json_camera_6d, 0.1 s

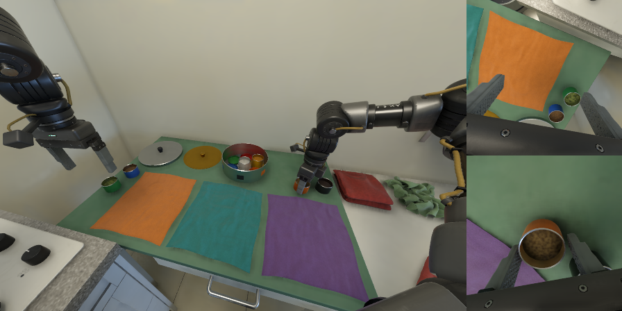R 280 118 616, 0 80 60, 68 -44 58, 65. L -381 28 413, 0 80 60, -100 -5 8, 110. Base. Head -14 37. Camera 1333, 0 -80 -61
{"right": {"position": [0.280, 0.118, 0.616], "rotation": [-0.729, -0.411, 0.548, 0.685, -0.442, 0.579], "gripper": 0.065}, "left": {"position": [-0.381, 0.028, 0.413], "rotation": [-0.093, 0.601, -0.794, -0.996, -0.053, 0.077], "gripper": 0.110}, "base": [0.000, 0.000, 0.000], "head": [-0.248, 0.650]}

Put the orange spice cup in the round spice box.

{"right": {"position": [0.280, 0.118, 0.616], "rotation": [-0.729, -0.411, 0.548, 0.685, -0.442, 0.579], "gripper": 0.064}, "left": {"position": [-0.381, 0.028, 0.414], "rotation": [-0.093, 0.601, -0.794, -0.996, -0.052, 0.077], "gripper": 0.110}, "base": [0.000, 0.000, 0.000], "head": [-0.248, 0.650]}
